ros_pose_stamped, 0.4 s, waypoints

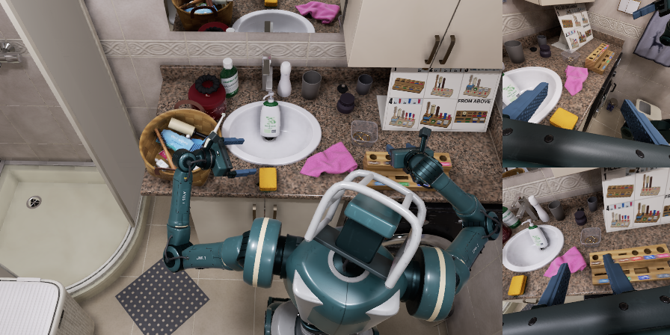R 471 -134 1220, 76 21 -61, 26 -96 0, 50. L 387 330 1168, 48 -79 -38, -86 -51 -4, 110. Base. Camera -378 134 2327, 53 12 -84, 20 -98 -2
right_pose: {position: {x: 0.4708, y: -0.1344, z: 1.2203}, orientation: {x: -0.891, y: -0.119, z: -0.435, w: 0.060}}
right_gripper: {position: 0.0504}
left_pose: {position: {x: 0.3866, y: 0.3303, z: 1.1676}, orientation: {x: 0.717, y: -0.423, z: 0.490, w: 0.259}}
left_gripper: {position: 0.1100}
base: {forward: 0.0000, left: 0.0000, turn_left: 0.000}

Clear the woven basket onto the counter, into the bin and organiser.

right_pose: {position: {x: 0.4717, y: -0.1341, z: 1.2199}, orientation: {x: -0.891, y: -0.119, z: -0.434, w: 0.060}}
left_pose: {position: {x: 0.3874, y: 0.3306, z: 1.1673}, orientation: {x: 0.717, y: -0.422, z: 0.490, w: 0.260}}
base: {forward: 0.0311, left: 0.0463, turn_left: 0.124}
